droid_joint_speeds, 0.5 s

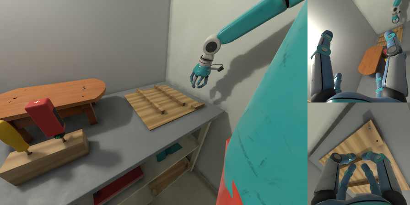R joints 4 103 -40 99 82 -43 -68, 322 -652 142, 19 -19 -96, 17 97 -16, 22, tips 0 -18 123, 18 0 123, 0 18 123, -17 0 123. L joints 38 55 22 94 -58 82 -119, 453 345 577, 34 -94 -7, -94 -34 5, 126, tips 0 73 123, 73 0 123, 0 -73 123, -73 0 123. Torso joints 549. Base. Head -49 31. Camera 136 -67 366, 56 -64 -52, -75 -66 0

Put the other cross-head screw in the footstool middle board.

[0.04, -0.30, -0.03, -0.61, 0.59, -0.42, -0.75, 0.83, 0.000, 0.000, 0.000, 0.000, 0.000, 0.000, 0.000, 0.000, 0.000, 0.000, 0.000, 0.000, -0.01, 0.00, 0.01, 0.00, 0.01, 0.01, 0.00, 0.00, 0.000, 0.000, 0.000, 0.000, 0.000, 0.000, 0.000, 0.000, 0.000, 0.000, 0.000, 0.000, 0.000, 0.000, 0.000, 0.000, 0.00, 0.00]
